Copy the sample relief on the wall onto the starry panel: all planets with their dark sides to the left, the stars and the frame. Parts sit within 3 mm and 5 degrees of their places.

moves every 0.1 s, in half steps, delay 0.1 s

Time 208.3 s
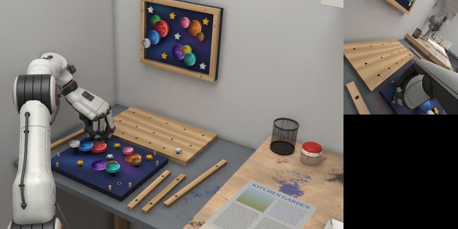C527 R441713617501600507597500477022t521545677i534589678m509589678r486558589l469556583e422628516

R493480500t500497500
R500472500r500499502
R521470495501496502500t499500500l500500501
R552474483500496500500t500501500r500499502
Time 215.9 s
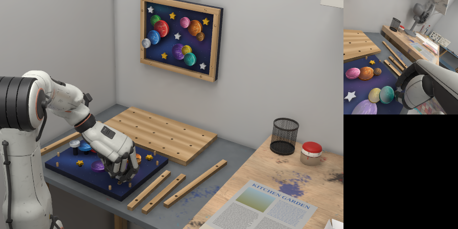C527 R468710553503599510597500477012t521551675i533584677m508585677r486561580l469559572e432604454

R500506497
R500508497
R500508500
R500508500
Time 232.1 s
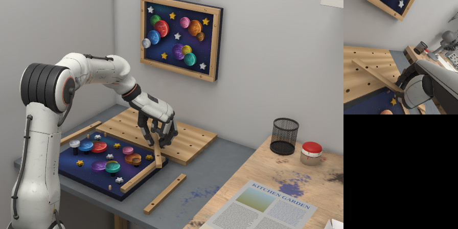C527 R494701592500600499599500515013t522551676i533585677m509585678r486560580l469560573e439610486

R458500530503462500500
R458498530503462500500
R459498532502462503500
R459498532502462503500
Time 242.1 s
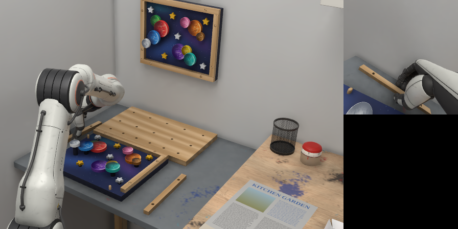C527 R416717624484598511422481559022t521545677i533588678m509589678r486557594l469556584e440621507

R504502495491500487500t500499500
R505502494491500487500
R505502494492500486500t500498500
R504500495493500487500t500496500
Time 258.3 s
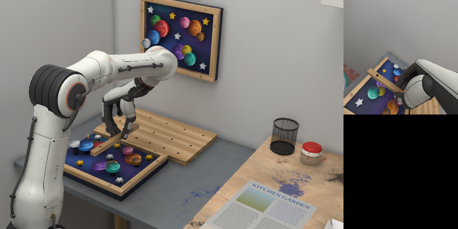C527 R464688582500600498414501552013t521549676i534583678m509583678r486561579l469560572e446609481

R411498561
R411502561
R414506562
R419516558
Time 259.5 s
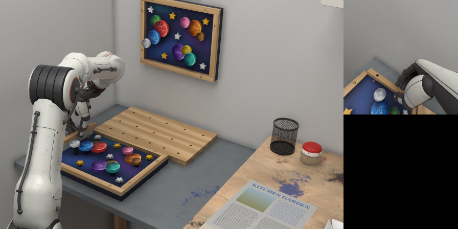C527 R425705609499600498415500553013t521549676i534583678m509583678r486561579l469560572e439615498

hold
hold
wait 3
R503498498
hold
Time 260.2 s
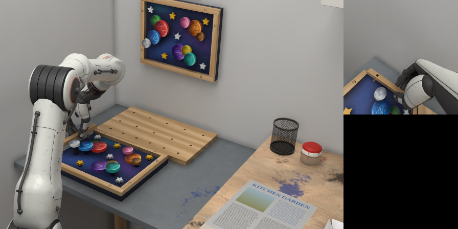C527 R426705609499600499415500553013t521549676i534583678m509583678r486561579l469560572e439615498

hold
hold
R500498497502498499500
R498500497500496500500
R498502497500494500500
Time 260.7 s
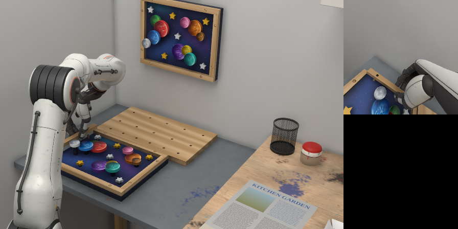C527 R426706609500600499415500552013t521549676i534583678m509583678r486561579l469560572e440615498

R500506497
R500508497
R500510497
R500508497
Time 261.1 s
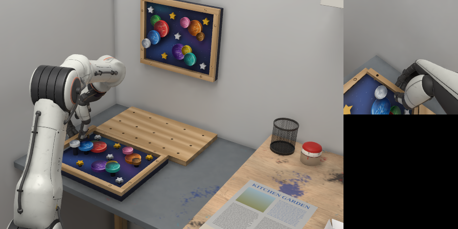C527 R426708609500600499414500550013t521549676i534583678m509583678r486561579l469560572e440616500

R500506497
R500504497
R500502497
R500502497
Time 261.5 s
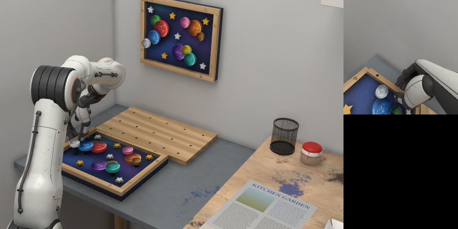C527 R425709609500600499414500550013t521549676i534583678m509583678r486561579l469560572e440616500

R500504497
R500506497
R502506496
R502506496
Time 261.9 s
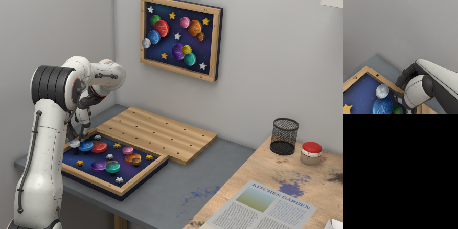C527 R425711609500600499414500550013t521549676i534583678m509583678r486561579l469560572e440616500

R500506497
R500506497
R500504497
hold
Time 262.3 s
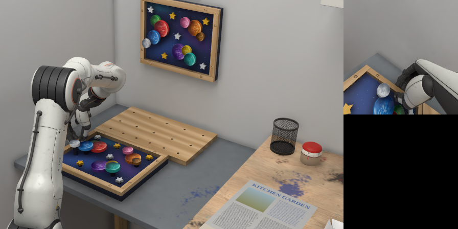C527 R425713609500600499414500550013t521549676i534583678m509583678r486561579l469560572e440617501

hold
Rt500510497i499495498m499495498
Rt500502500i500499500m500499500
R500496497t500499500i500501500m500501500
Rt500499500i500502500m500502500
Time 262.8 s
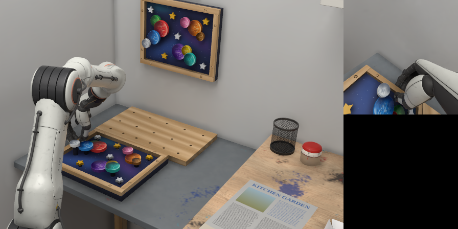C527 R425713609500600499414500550015t521547677i534584678m509583678r486561579l469560572e440617501

Rt500499500i500502500
hold
Rt500497500i500502500m500502500
Ri500502500
Rt500499500i500502500m500504500r500499502l500499502
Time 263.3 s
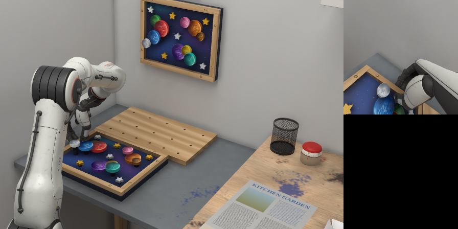C527 R425713609500600499414500550020t521545677i534587678m509586678r486561579l469560572e440617501

Rr500498506l500499504
R502496499i500501500r500498505l501498506
R502490499r500498509l502497508
R500484497r500500506l501498505
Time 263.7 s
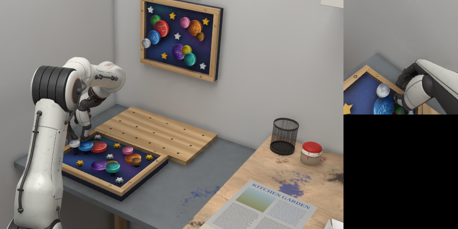C527 R426712609500600499414500550023t521544677i534588678m509589678r486559585l469558577e440617501

R499476496r500500505
R500468497r500500503l500500502
R500454497r500500503l500500502
R511440495502500499500r500499502l501500502
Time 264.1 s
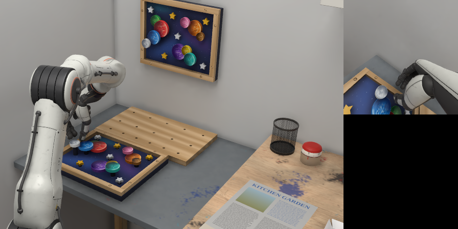C527 R426707609500600499414500550023t521544677i534588678m509589678r486558592l469556582e440616499

R536426484r500499502l501500502
R561428476l501499501
R584446469500500500500l500499501
R597468467500500500500
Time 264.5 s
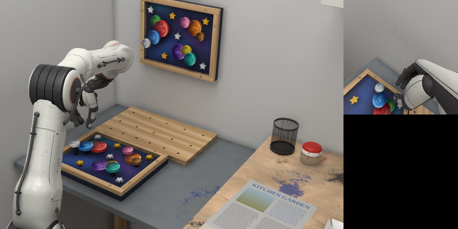C527 R435692606500600501414500550023t521545677i534589678m509589678r486557594l470556584e441613494

R605478464
R605480464
R600482465
R596484466
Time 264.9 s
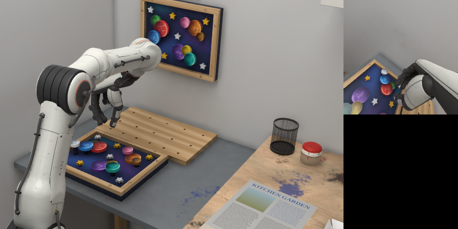C527 R457688599500600502414499550023t521545677i534589678m509589678r486557594l470555585e447613491

R579488470
R563490477
R540494486
R523496491
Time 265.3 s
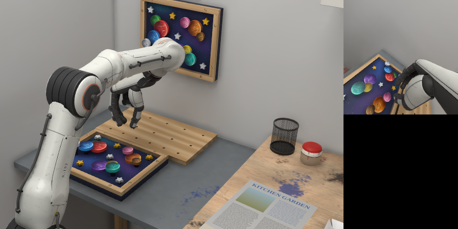C527 R473685594500600501414499550023t521545677i534589678m509589678r486557594l470555585e452614491

R508498494
hold
R500500497
hold
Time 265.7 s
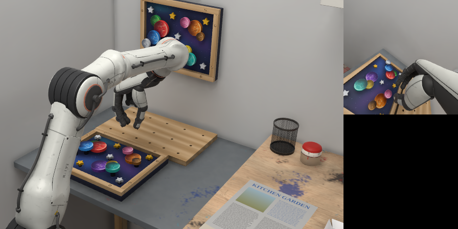C527 R474685593500600501414500550023t521545677i534589678m509589678r486557594l470555585e453614491

hold
hold
hold
hold
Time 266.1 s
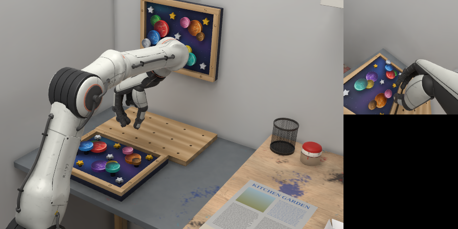C527 R475685593500600500414500550023t521545677i534589678m509589678r486557594l470555585e453614492

hold
hold
hold
hold
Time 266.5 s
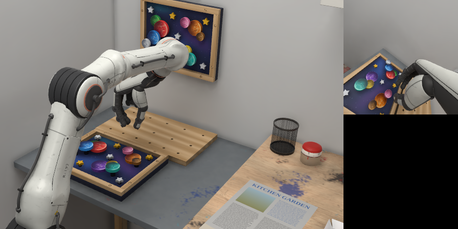C527 R475685593500600500414500550023t521545677i534589678m509589678r486557594l470555585e453614492

done
